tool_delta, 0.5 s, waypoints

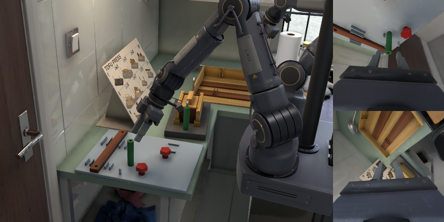R 376 483 1640, -41 85 33, 43 50 -75, 29. L -81 665 1156, -48 87 -12, 25 0 -97, 45. Base. Camera 1598, 1 45 89, 100 -3 0

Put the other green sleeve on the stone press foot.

R500500500 L500499544 B500500500
